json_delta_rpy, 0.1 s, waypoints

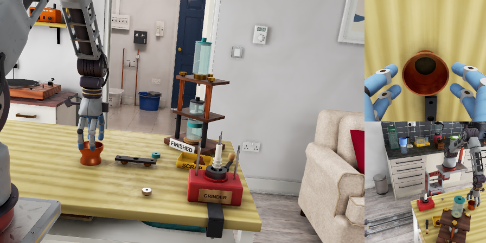R 800 -46 76, 1 0 -100, 100 1 1, 82, tips 18 -49 147, 18 49 147, -18 49 147, -18 -48 147. Base. Camera -230 -342 454, 96 0 -26, 3 -100 10

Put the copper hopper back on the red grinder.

{"arm": {"position": {"x": -0.1, "y": -0.1, "z": -7.6}, "rotation": {"roll": -0.2, "pitch": 0.1, "yaw": 0.7}, "thumb": {"thumb_x": 0.0, "thumb_y": -0.2, "thumb_z": 0.0}, "index": {"index_x": 0.0, "index_y": -0.1, "index_z": -0.1}, "middle": {"middle_x": 0.0, "middle_y": 0.3, "middle_z": 0.0}, "ring": {"ring_x": 0.0, "ring_y": -0.4, "ring_z": 0.0}}, "base": {"forward": 0.1, "left": 0.0, "turn_left": 0.0}}
